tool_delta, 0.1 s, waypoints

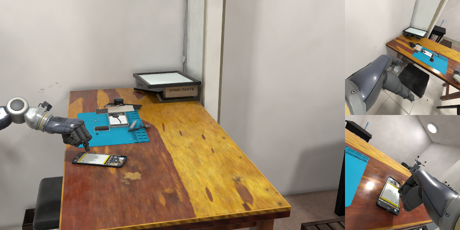R -267 536 1152, 51 86 -7, 85 -51 -12, 0, tips 21 44 80, 18 45 124, 6 44 75, -10 40 66, -22 39 60. L -733 336 1431, 61 72 -34, -44 -5 -90, 96, tips 15 12 123, 21 -106 124, 4 -106 125, -13 -107 122, -28 -104 102. Camera 583, 0 35 94, 100 -1 0

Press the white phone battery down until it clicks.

R476473440502500502500t501501501i500502500m500500500r500499500l500500500 L500500500500500500500
